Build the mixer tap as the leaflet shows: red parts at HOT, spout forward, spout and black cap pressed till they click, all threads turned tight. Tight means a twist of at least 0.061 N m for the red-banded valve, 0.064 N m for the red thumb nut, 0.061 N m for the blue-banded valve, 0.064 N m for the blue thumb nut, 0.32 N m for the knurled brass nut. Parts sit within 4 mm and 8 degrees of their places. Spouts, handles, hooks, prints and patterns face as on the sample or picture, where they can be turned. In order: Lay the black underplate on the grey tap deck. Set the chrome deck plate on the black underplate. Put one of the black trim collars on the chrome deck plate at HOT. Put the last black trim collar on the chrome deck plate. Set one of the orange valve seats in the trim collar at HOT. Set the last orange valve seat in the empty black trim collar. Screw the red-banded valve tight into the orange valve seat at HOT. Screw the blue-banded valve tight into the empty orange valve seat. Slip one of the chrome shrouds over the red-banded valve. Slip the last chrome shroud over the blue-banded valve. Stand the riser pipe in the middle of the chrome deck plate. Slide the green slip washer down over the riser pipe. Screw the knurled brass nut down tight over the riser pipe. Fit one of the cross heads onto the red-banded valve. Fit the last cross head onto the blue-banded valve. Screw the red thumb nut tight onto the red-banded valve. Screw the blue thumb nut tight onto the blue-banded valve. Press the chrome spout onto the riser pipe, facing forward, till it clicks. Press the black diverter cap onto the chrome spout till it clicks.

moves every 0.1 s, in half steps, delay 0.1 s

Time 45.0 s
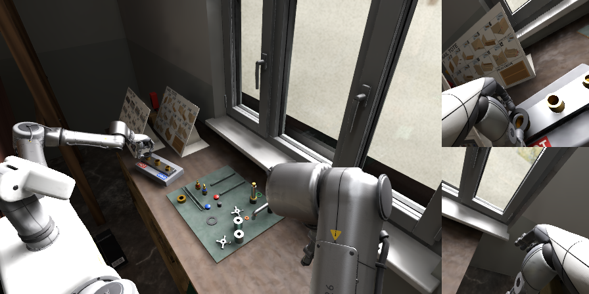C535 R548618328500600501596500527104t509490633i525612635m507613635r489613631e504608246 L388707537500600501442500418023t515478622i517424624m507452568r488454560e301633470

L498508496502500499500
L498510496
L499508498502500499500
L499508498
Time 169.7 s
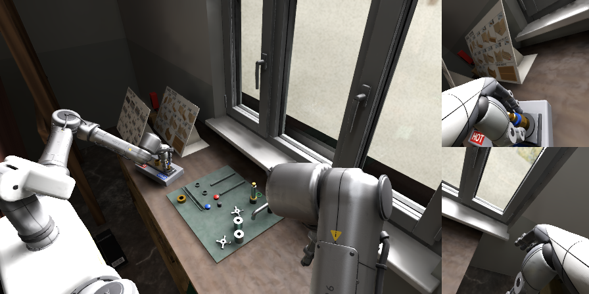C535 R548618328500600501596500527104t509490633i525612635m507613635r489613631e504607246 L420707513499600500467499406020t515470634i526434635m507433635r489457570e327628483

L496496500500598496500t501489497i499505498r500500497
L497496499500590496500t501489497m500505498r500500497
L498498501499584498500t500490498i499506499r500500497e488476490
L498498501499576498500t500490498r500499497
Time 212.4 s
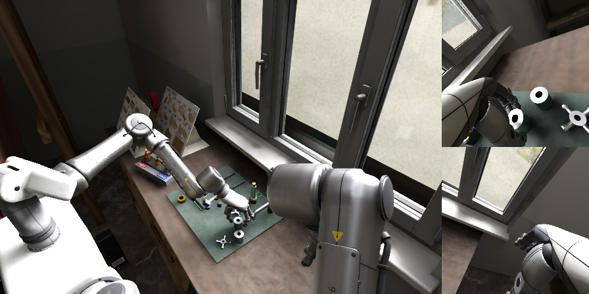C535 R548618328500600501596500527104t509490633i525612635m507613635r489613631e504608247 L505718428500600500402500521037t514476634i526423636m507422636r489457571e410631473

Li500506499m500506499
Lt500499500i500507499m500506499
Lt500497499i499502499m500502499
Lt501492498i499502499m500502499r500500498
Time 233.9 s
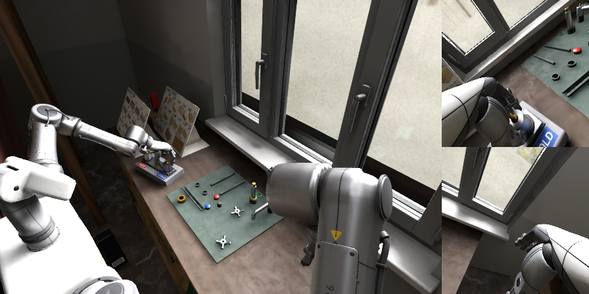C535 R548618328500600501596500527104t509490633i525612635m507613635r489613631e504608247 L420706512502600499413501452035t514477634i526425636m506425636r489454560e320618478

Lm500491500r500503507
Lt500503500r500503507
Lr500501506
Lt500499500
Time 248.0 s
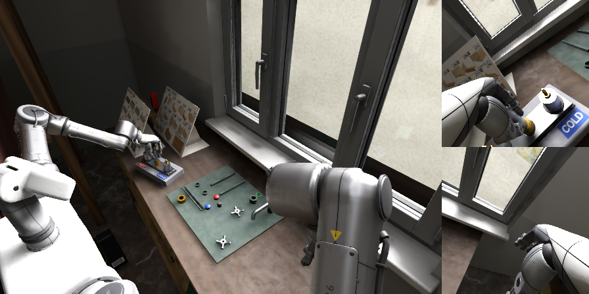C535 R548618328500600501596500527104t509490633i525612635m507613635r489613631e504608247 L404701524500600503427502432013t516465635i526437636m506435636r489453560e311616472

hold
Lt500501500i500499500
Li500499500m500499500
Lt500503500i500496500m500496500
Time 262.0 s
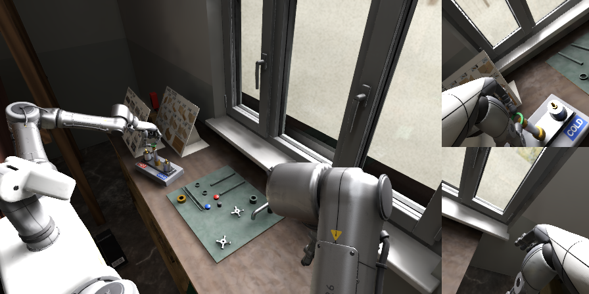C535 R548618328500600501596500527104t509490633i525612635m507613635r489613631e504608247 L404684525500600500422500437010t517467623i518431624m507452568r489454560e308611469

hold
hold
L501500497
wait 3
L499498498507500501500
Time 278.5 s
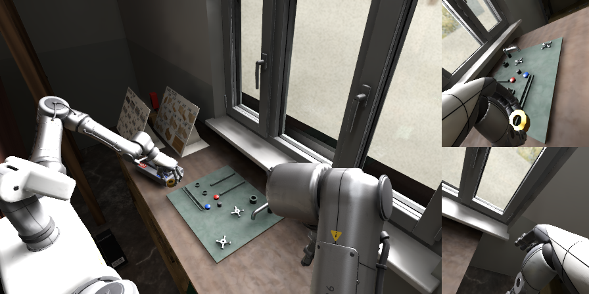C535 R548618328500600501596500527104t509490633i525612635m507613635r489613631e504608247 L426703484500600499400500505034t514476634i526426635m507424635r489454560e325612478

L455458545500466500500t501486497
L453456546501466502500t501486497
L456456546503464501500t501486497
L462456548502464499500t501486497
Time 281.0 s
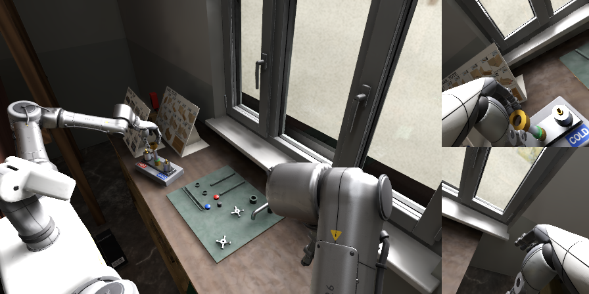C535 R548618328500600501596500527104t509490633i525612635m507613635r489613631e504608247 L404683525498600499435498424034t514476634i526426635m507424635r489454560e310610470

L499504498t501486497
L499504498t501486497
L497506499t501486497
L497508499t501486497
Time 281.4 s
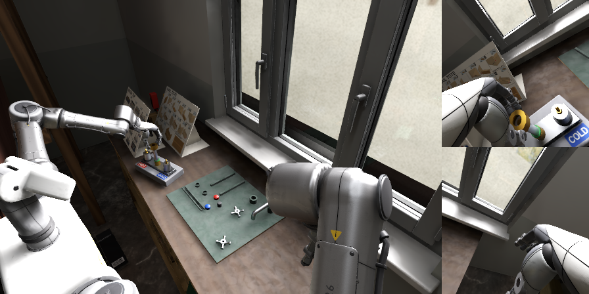C535 R548618328500600501596500527104t509490633i525612635m507613635r489613631e504608247 L404684525497600499436498424034t514476634i526426635m507424635r489454560e310611470

L499510498t501486497
L499510498t501486497
L499510498t501486497
L499508498t501486497
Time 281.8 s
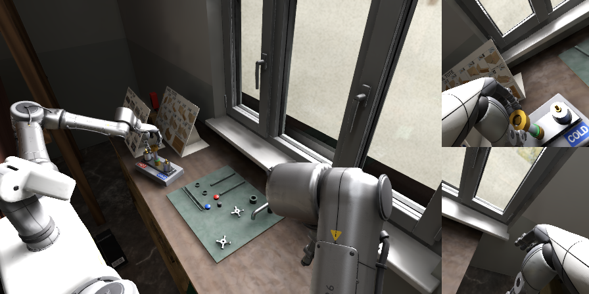C535 R548618328500600501596500527104t509490633i525612635m507613635r489613631e504608247 L404687525498600499436498424034t514476634i526426635m507424635r489454560e310611470

L499508498t501486497
Lt501486497
Lt501486497
Lt501486497
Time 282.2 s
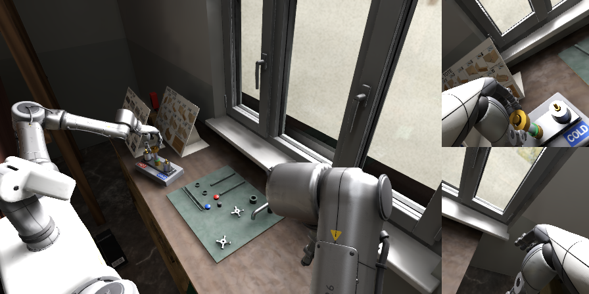C535 R548618328500600501596500527104t509490633i525612635m507613635r489613631e504608247 L404688525498600499436498424034t514476634i526426635m507424635r489454560e311612471

Lt501486497
L497502499t501486497
L497514499t501486497
L499526498t501486497
L499532498t501486497
L499534498t501486497
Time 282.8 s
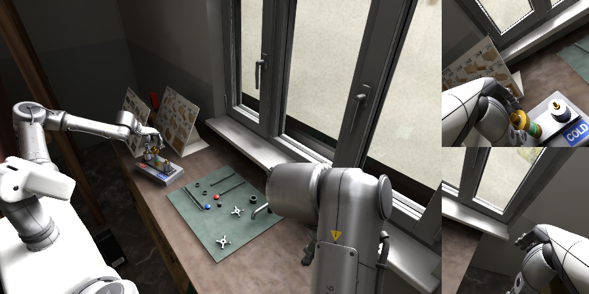C535 R548618328500600501596500527104t509490633i525612635m507613635r489613631e504608247 L404693525497600499435498424034t514476634i526426635m507424635r489454560e312613472

L499534498t501486497i498506499
L497532499t501486497
L497532499t501486497e513504509
L499532498t501486497
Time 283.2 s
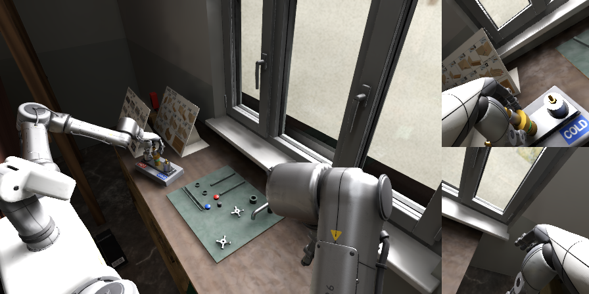C535 R548618328500600501596500527104t509490633i525612635m507613635r489613631e504608247 L404700525497600499436497424035t514476634i525425635m507424635r489454560e314614474

L499524498t501486497
L497516499t501486497
L499506498t501486497
Lt501486497m500506499
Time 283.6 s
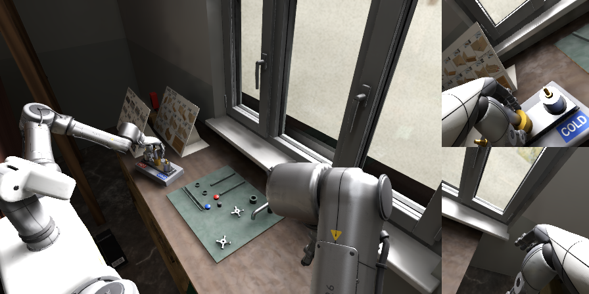C535 R548618328500600501596500527104t509490633i525612635m507613635r489613631e504608247 L404705525498600499435498424034t514476634i525426635m507425635r489454560e315615475

Lt501486497
Lt501486497
L497500499500502500500t501486497
L497500499501514497500t501487497m500505498
L497498499502528495500t501487498i500505499
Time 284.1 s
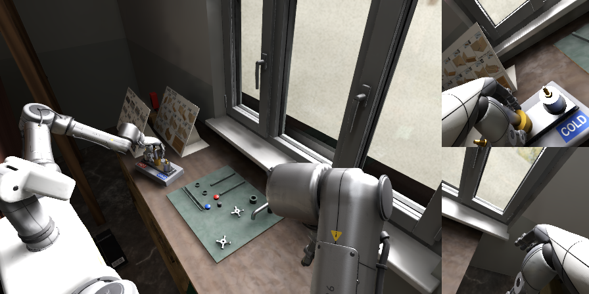C535 R548618328500600501596500527104t509490633i525612635m507613635r489613631e504608247 L404705525499600500432499427035t514476634i525426635m507425635r489454560e314616474

L496498497500540496500t501488498
L496500497499548498500t501488498m500505499
L497498499500550500500t500489498
L497498499501550502500t500489498
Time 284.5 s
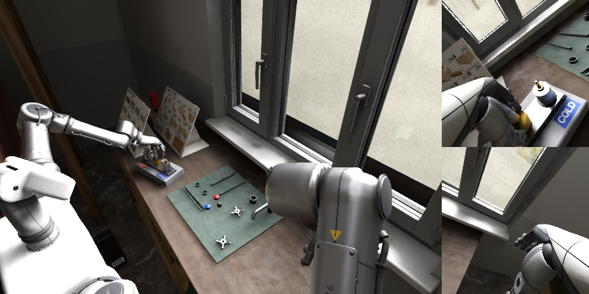C535 R548618328500600501596500527104t509490633i525612635m507613635r489613631e504608247 L404705525500600500412500453035t514475634i526425635m507424635r489454560e314613474

L497500499501550502500t500489498e521502512
L499500498500550500500t500489498e513520513
L498500496500552500500t500489498e511534517
L498500496499562503500t500489498e520540521
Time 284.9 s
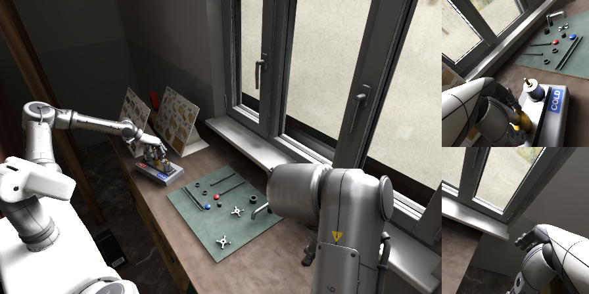C535 R548617328500600501596500527104t509490633i525612635m507613635r489613631e504608247 L404705525500600501400500494035t514475634i526425635m507424636r489454560e317616476

L498500496499580503500t500489498
L498498496498594501500t500490498
L498498496497600499500t500489498
L498500496498600501500t500489498
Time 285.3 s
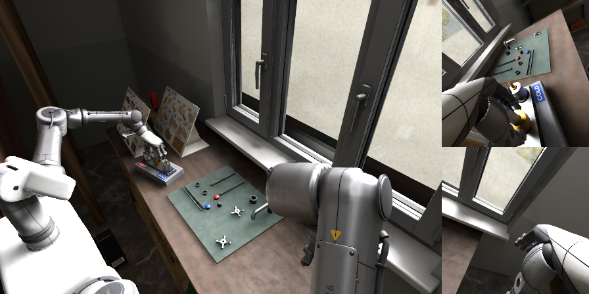C535 R548618328500600501596500527104t509490633i525612635m507613635r489613631e504608247 L404705525501600501415500552035t514476634i526425635m507424636r489454560e327625482

L497500495499600503500t500489498e597536532
L496498496499600503500t500489498
L496498497499598503500t500489497
L496500497500598504500t500488497e596516513
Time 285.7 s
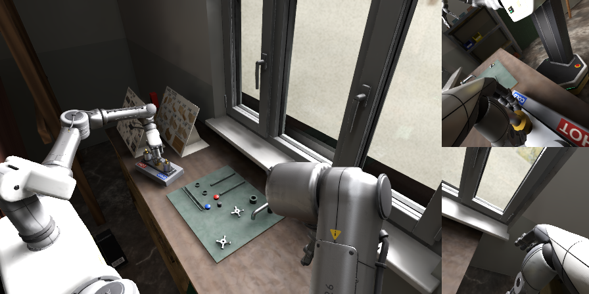C535 R548618328500600500596500527104t509490633i525612635m507613635r489613631e504608246 L404705525502600500472500596035t514476634i526426635m507424636r489454560e346632488

L496500496502598504500t501488497
L496498497502600504500t500488498i499504499e569506504
L495498498502600504500t501488498m500504499
L496498500502580504500t501488498
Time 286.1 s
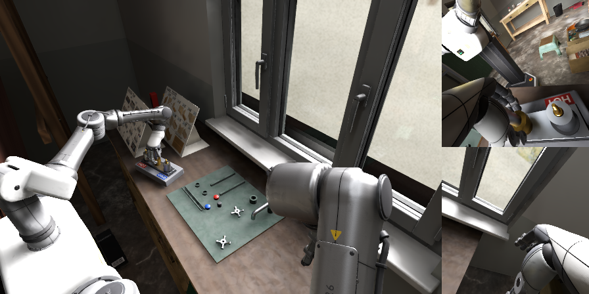C535 R548618328500600501596500527104t509490633i525612635m507613635r489613631e504608246 L404705525502600500551499586035t514477634i526426635m507425635r489454560e358632488

L497498499502542504500t501487498
Lt501487498
Lt501488498
Lt501488498
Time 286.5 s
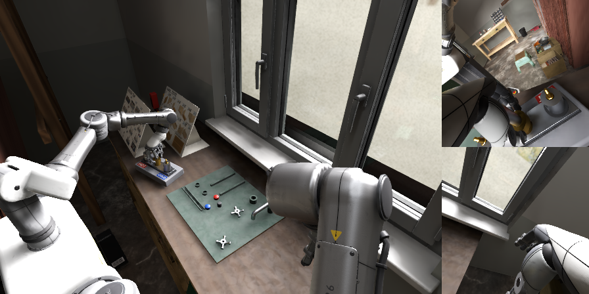C535 R548618328500600501596500527104t509490633i525612635m507613635r489613631e504608246 L404705525501600500560499580035t514477634i526426635m507425635r489454560e359633488

L497498499501502502500t500493499i500502500m500502499
L498498501501504502500t500499500i500501500m500501500
L498498501501504502500t500501500i500499500m500499500
hold
L498500501501492502500t500501500i500499500m500499500
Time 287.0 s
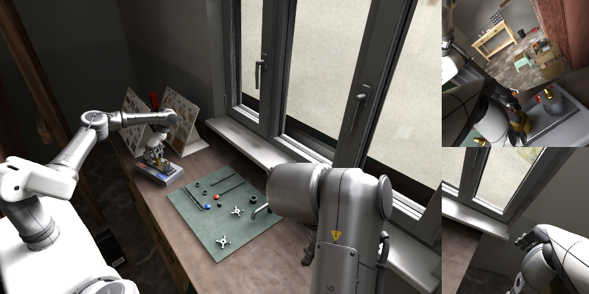C535 R548618328500600501596500527104t509490633i525612635m507613635r489613631e504608246 L404705525501600500562500578038t514478634i526424635m507423636r489454560e360633488

L497500499501474502500t500501500
L497498499500448500500t499505500i500496500m500496500e497500499
L497498499500420500500i500492500m500493500r500502505
L497498499500402500500t500503500i500494500m500494500
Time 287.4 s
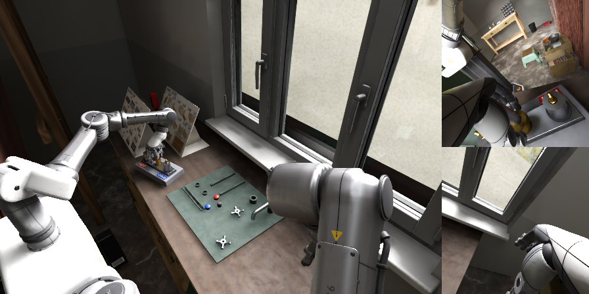C535 R548618328500600501596500527104t509490633i525612635m507613635r489613631e504608246 L404705525500600500528500596046t513482634i526420636m507419636r489454561e358633489

L497500499499398498500r500501507e446488495
L496498500501396497500r500501506
L497496499501396497500r500501505
L496496497499396498500r500501503
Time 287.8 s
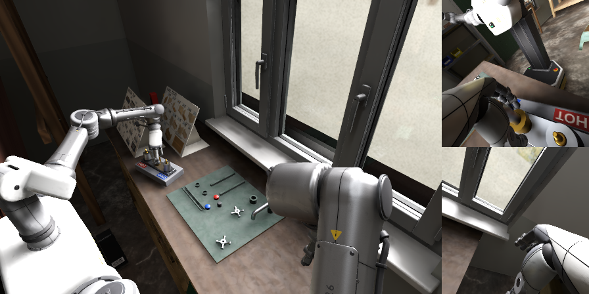C535 R548618328500600501596500527104t509490633i525612635m507613635r489613631e504608246 L404705525499600501462499592050t513482634i526417636m507416636r489456569e342629487

L496496497499396498500r500500502e409468474
L497498499501396497500
L499498498501396497500
L498498496501404497500e437462467
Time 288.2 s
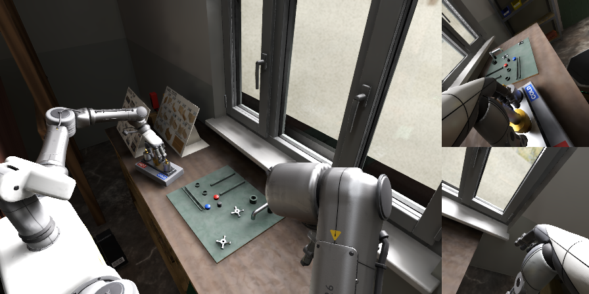C535 R547618328500600501596500527104t509490633i525612635m507613635r489613631e504608247 L404705525499600500404499529050t513482634i526417636m507416636r489456571e323622480

L498498496502422499500
L499496498502434499500e470468477
L499498498504440498500
L499498498503442496500
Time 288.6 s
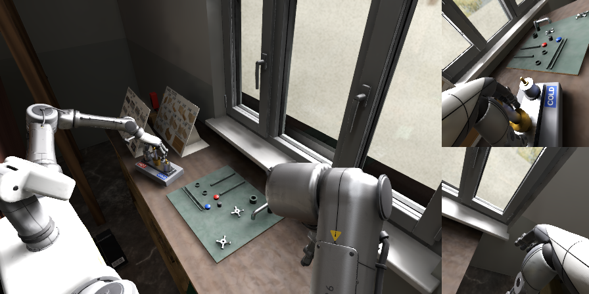C535 R548618328500600501596500527104t509490633i525612635m507613635r489613631e504608247 L404705526498600499402498481050t513482634i526417636m507416636r489456571e316615475

L500498496501446497500
L501498493502448499500e482518496
L502500495502444499500
L499500498502428499500e494530505
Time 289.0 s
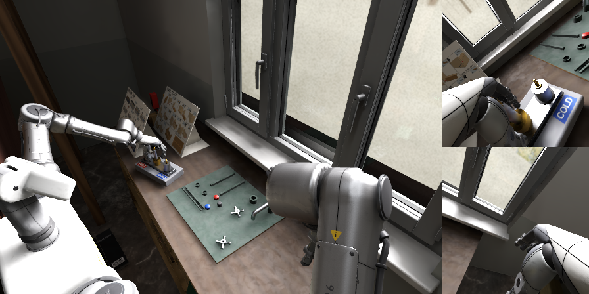C535 R548618328500600501596500527104t509490633i525612635m507613635r489613631e504608247 L404705525499600500418499443050t513482634i526417636m507416636r489456571e312617474

L501498497501414497500
L500498500501404497500
L502496499502398499500
L501498497501396502500e574510537
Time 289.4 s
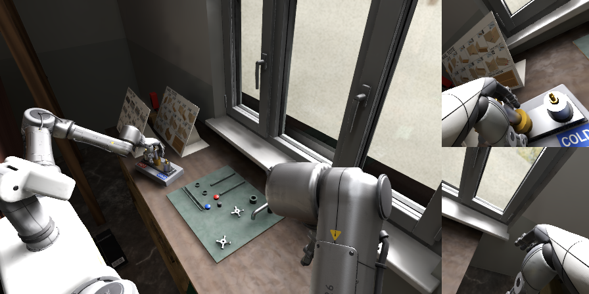C535 R547617328500600501596500527104t509490633i525612635m507613635r489613631e504608247 L404705525501600499470500405050t513482634i526417636m507416636r489456571e317622478

L501500497501396502500
L499498498499396503500e593506534
L499498498499396503500
L499498498499398503500e601500523
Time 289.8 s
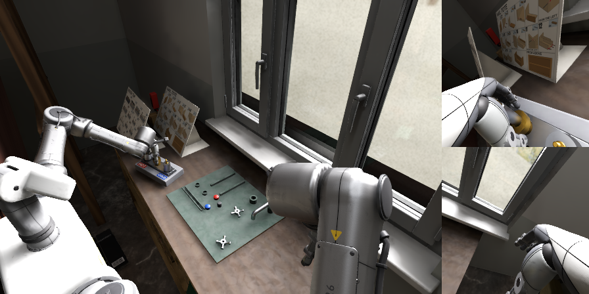C535 R548618328500600500596500527104t509490633i525612635m507613635r489613631e504608247 L404705525502600500547499412050t513482634i526417636m507416636r489456571e335624484

L500500496499402503500
L500496496499436503500
L500498496497476504500
hold
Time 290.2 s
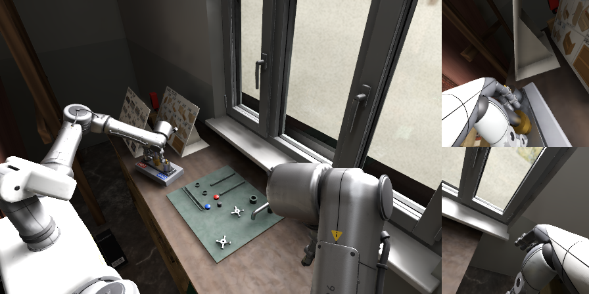C535 R548618328500600501596500527104t509490633i525612635m507613635r489613631e504608247 L404705525500600501587500452050t513482634i526417636m507416636r489456571e347624487

hold
Lt500498500i500502500m500502500
L500498500500502500500t501495500i500505500m500506499
L498498501500506500500t501495500i500506500
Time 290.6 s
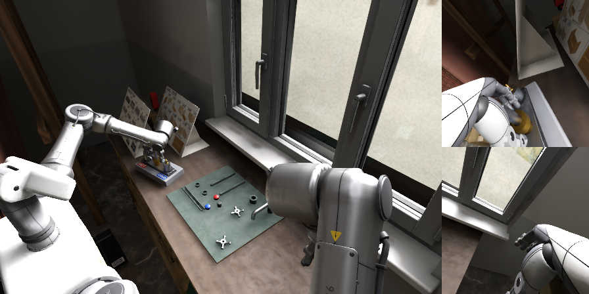C535 R548618328500600501596500527104t509490633i525612635m507613635r489613631e504608247 L404705525500600500587500451048t513482634i526418636m507417636r489456571e347624487

L498498501500508500500t501495500i500506500m500506500
L497500499500514500500t501496500i500506500m500505500
L497500499500526500500t501496500i500506500m500505500
L497500499499556498500t500501500i500506500m500499500e462488492
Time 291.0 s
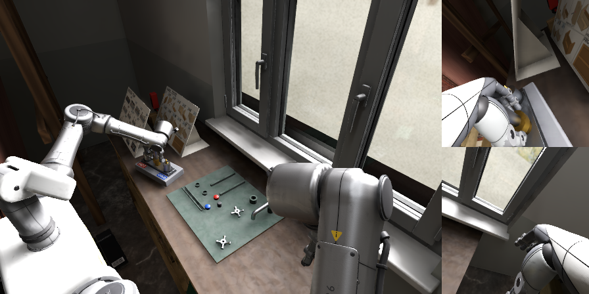C535 R548618328500600501596500527104t509490633i525612635m507613635r489613631e504608247 L404705525500600500582500443036t514477634i526425636m507424635r489456571e345624486

L499500498499588498500t500496499i499502499m500501499
L499498498499602498500t501491499i499502499m500504499r500500498
L496498497501604497500t501486497i499504498m500506498r500500497
L496498497501604497500t501487498i499505499r500500497
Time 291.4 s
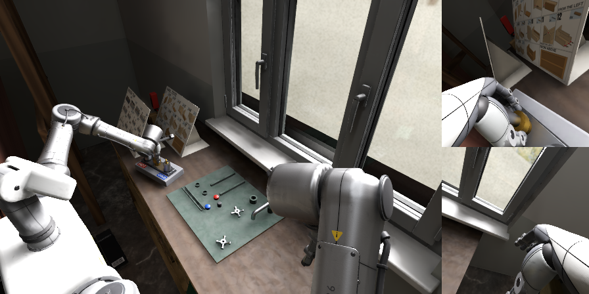C535 R548618328500600501596500527104t509490633i525612635m507613635r489613631e504608246 L405705525500600499532500405035t514477634i526426636m507424635r489456570e328622482

L497498499501606497500t501487498i499506499m500506499r500500497e420490466
L496498500501606497500t501488498r500500497
L496498500499602498500t501487498r500500497
L494500501499590498500t501487497r500499497
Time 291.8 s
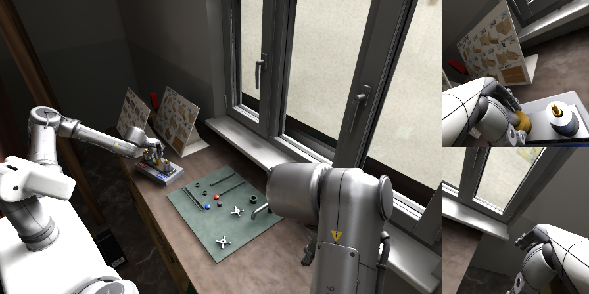C535 R548618328500600501596500527104t509490633i525612635m507613635r489613631e504608246 L405705525499600500447499415034t514476634i525426636m507425636r489456566e314620475

L494500501499576498500t501488497m500506498r500499497e487484488
L495500503499568498500t501488497r500499497
L495498503499562498500t501488498r500499497
L495498503499558498500t501488498
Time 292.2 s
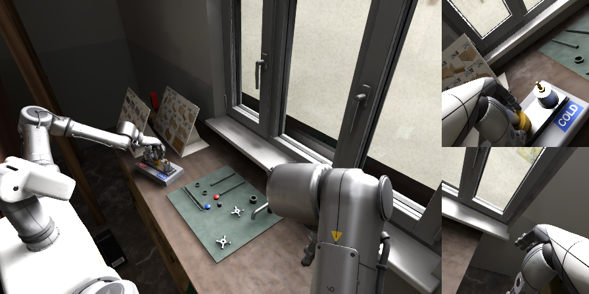C535 R548618328500600501596500527104t509490633i525612635m507613635r489613631e504608247 L405705525499600500414499449034t514476634i526426636m507425635r489455562e313617474

L496500504500554500500t501488498r500499498
L496500504500556500500t501488498i499507498r500499499
L497500504500566500500t501488498
L497498504498574501500t500489498
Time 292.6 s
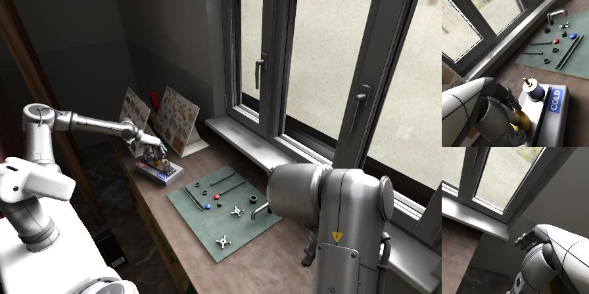C535 R548618328500600501596500527104t509490633i525612635m507613635r489613631e504608247 L404705525500600501401500490035t514476634i526425636m507424635r489454560e318618477

L499498503497584499500t500489498
L498498501497596499500t500489498
L498498501498602501500t500489498e588542537
L499498498498604501500t500489498i499509498
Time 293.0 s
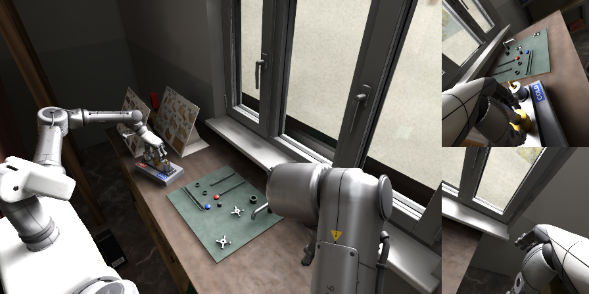C535 R548618328500600501596500527104t509490633i525612635m507613635r489613631e504608247 L404705525500600501421500562034t514475634i526424636m507424635r489454560e331626484

L499498498498604501500t500489498e606534528
L497498499500606500500t500489498
L497498499501604502500t500489498
L497498499499604503500t500490498e591518508
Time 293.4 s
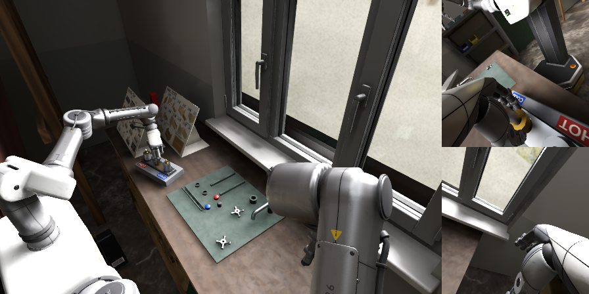C535 R548618328500600501596500527104t509490633i525612635m507613635r489613631e504608246 L404705525502600501488500599034t514475634i526424636m507424635r489454560e350633488

L498498501499604503500t500489498
L498498501502604504500t500489498
L498498501502580504500t500489498e533502499
L497498499501540502500t500489498
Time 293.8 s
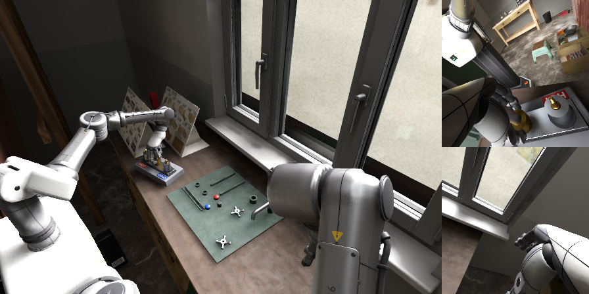C535 R548618328500600501596500527104t509490633i525612635m507613635r489613631e504608246 L404705525500600500556500583034t514475634i526425636m507424635r489454560e360634489

Lt500489498
Lt500489498
L498498501t500489498
L498498501500500500500t500494499i500504499m500503499
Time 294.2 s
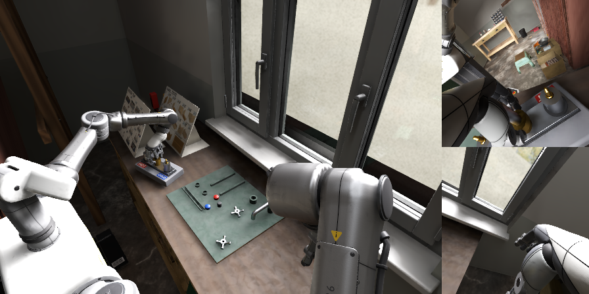C535 R548618328500600501596500527104t509490633i525612635m507613635r489613631e504608246 L404705525500600500560500580034t514475634i526425636m507424635r489454560e361633488

L496498500500504500500t500501500i500501500m500501500
L496498500500504500500i500499500m500499500
L497498499500502500500t500501500
L497498499500490500500i500499500m500499500
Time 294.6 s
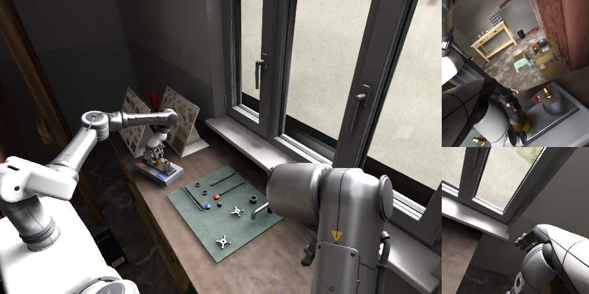C535 R548618328500600501596500527104t509490633i525612635m507613635r489613631e504608246 L404705525500600500562500579038t514477634i526423636m507423636r489454560e360633489

L497500499500470500500t500501500i500499500m500499500
L496500497500444500500t499505500i500495500m500495500
L498500496500418500500t499506500i500493500m500493500r500502505e482500500
L499498498500402500500t499504500m500495500r500503507
